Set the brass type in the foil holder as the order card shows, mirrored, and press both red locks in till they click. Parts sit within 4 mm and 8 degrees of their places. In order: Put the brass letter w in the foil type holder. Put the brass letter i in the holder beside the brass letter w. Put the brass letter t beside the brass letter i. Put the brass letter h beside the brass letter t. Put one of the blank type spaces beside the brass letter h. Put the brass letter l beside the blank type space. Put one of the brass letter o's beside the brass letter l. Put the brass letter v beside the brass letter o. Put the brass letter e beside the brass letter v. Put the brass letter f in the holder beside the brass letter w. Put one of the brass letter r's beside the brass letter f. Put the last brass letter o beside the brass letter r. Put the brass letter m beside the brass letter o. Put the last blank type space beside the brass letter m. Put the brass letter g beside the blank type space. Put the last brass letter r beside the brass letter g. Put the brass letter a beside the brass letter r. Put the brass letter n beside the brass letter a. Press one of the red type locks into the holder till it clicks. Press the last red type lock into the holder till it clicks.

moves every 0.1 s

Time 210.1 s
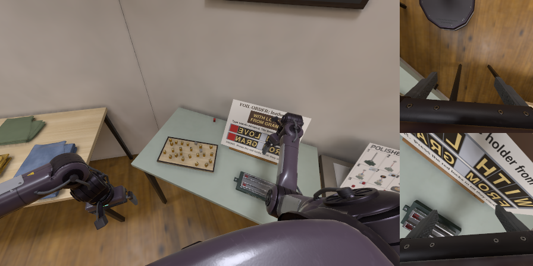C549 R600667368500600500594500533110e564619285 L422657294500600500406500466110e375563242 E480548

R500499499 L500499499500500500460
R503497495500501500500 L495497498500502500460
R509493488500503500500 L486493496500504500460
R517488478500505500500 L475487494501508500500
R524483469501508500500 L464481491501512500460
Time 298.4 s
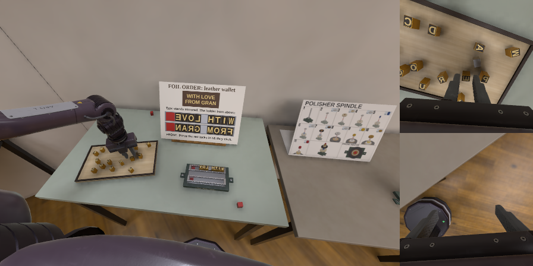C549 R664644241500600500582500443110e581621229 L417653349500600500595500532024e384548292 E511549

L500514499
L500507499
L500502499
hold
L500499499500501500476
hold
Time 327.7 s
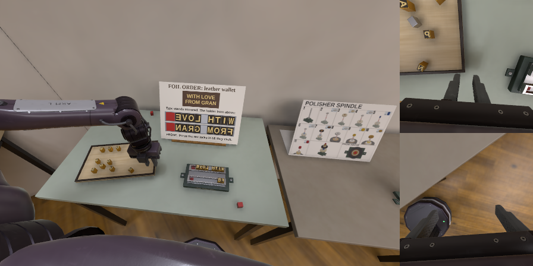C549 R664644241500600500582500443110e581622229 L445643334500600500599500489024e390542299 E511549

L438499512501538500500
L438500511500538500500
L438500511500538501500
L438499512500538501500
L441501511500536501500
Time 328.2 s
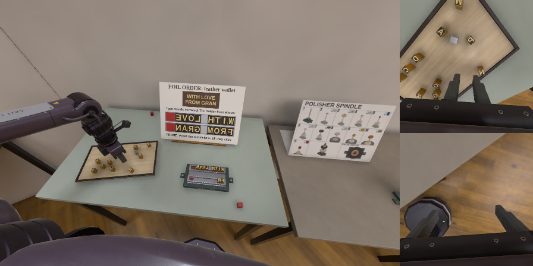C549 R664644241500600500582500443110e581622229 L411643341501600500568500427024e378547281 E511549

L446504510501533500500
L456508507501528500500
L468512505500520501500
L482511503500512501500
L494505501
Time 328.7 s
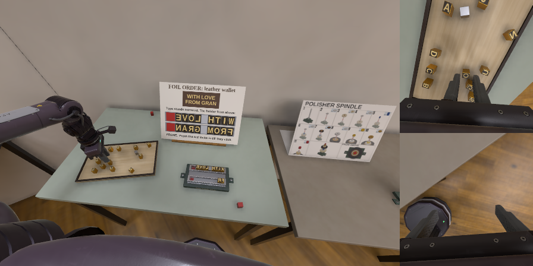C549 R664644241500600500582500443110e581622229 L392648344500600500535500406024e376549278 E511549

hold
L500499499
hold
L500504499
L500512499
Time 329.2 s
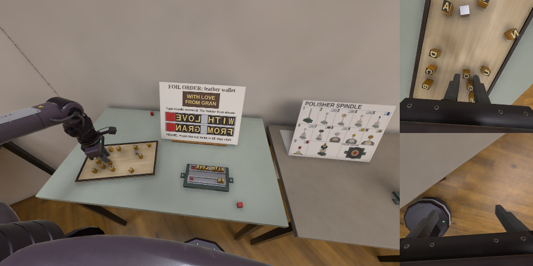C549 R664644241500600500582500443110e581622229 L392650344500600500535500406024e376549279 E511549

Re500501500 L500517499e502507505
L500516498
L500511498
hold
L500500499
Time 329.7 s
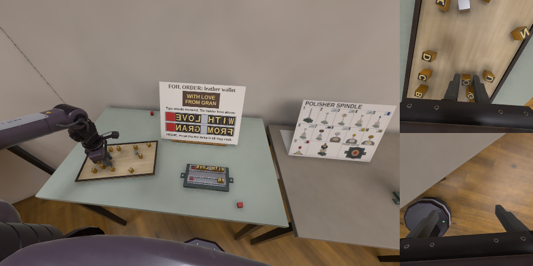C549 R664644241500600500582500443110e581621229 L392656344500600500535500406024e377551280 E511549

L500499499500500500476
hold
hold
hold
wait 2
L500493499
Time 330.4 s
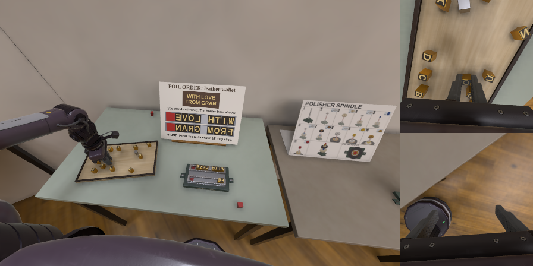C549 R664644241500600500582500443110e581621229 L392656344500600500535500406016e377551280 E511549

L500485499
L500478499
L502474498500499500500
L509475497500495500500
L519480495500488500500
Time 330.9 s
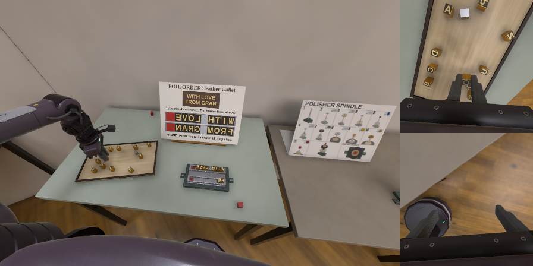C549 R664644241500600500582500443110e581622229 L394645344500600500539500408016e376550277 E511549

L532485493500480500500
L544490490500473500500
L553495488500468500500
L558498487500464500500
L560499486500462499500e514494525
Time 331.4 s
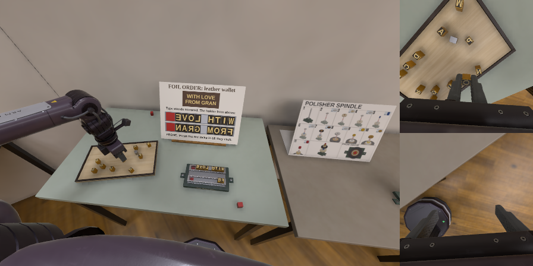C549 R664644241500600500582500443110e581622229 L418640339500600500580501440016e378550282 E511549

L560500486500462499500e518493530
L559499487500462499500
L559499487500462499500
L559499487500462500500
L559500486500462500500
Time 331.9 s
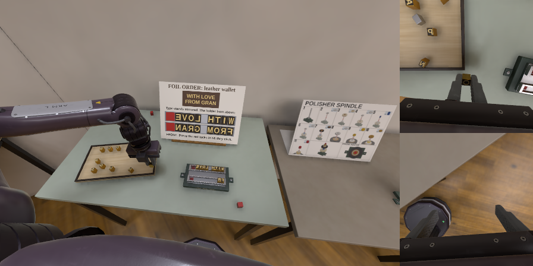C549 R664644241500600500582500443110e581621229 L451640331500600500600500507016e390547299 E511549

L559499486500462499500e540494536
L559499486500462499500e546491535
L558499487500462500500e553491533
L559500487500462499500e556495528
L558500488502462499500e555501522
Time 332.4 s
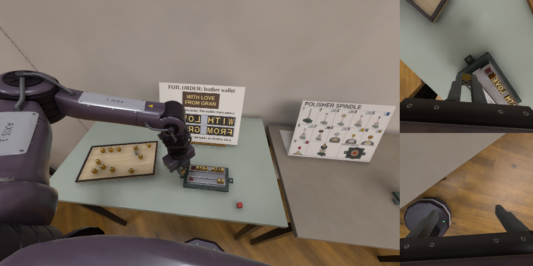C549 R664645241500600500582500443110e580622229 L484641324500600500570500571016e416545317 E511549

L558499488505463498500e557498517
L554500489506465497500e554499512
L546503491506469497500e549507507
L534507493506477497500e538510503
Re501500501 L523508495506485497500
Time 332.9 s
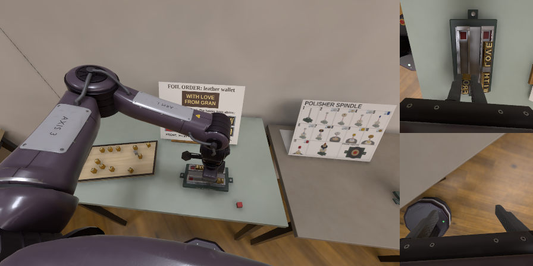C549 R664644241500600500582500443110e580622229 L511642319501599511518489598016e443546323 E511549

L511505498504492498500
hold
hold
hold
hold
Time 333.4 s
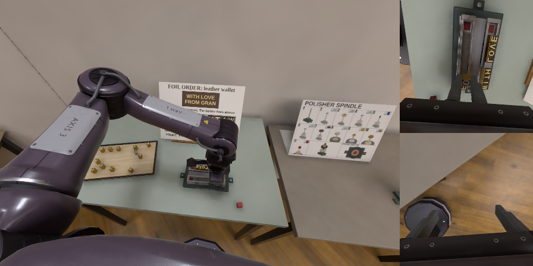C549 R664644241500600500582500443110e580622229 L514644318501599514511486598016e447547323 E511549

L499499499
L498499499
hold
hold
L498499500
hold
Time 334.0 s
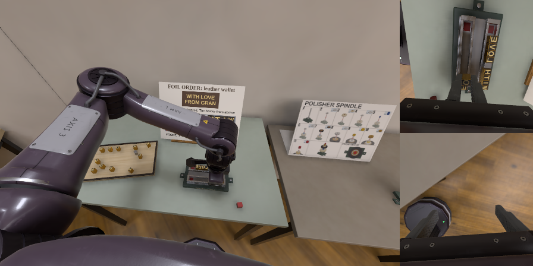C549 R664644241500600500582500443110e580622229 L514644319501599514511486598016e447547323 E511549

hold
L499506499
L499512499
L500511498
L500506498
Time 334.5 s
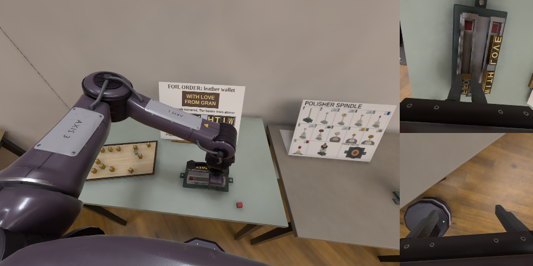C549 R664644241500600500582500443110e580622229 L514648318501599514511486598016e448549323 E511549

L499503497
L499502496499500500500
L500503497496500500500
L500504499492500500500
L500505500491500501500
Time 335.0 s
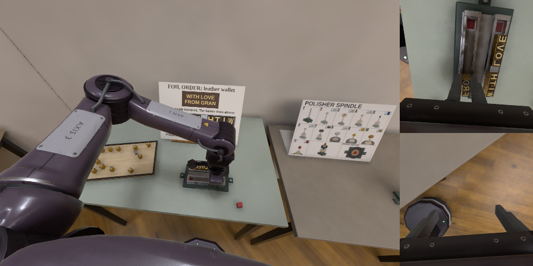C549 R664644241500600500582500443110e580622229 L514650318501600506511494599016e447551323 E511549

L501505500491500501500
L501502500
hold
hold
L498500500500500500510
L498500500500500500508
